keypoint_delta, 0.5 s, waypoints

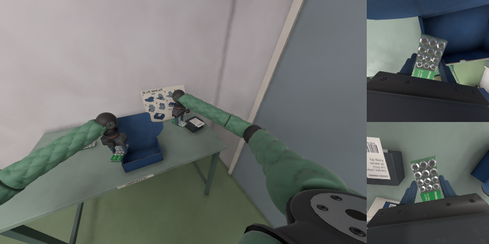R -28 540 748, 0 100 1, -56 1 -83, 55. L -358 544 465, -1 100 0, 100 1 -1, 54. Base. Camera 1527, 0 59 81, 100 0 0

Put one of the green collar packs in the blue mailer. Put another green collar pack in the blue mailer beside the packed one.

R508499383516501465483500531 L563509548485499526515499474 B500500500
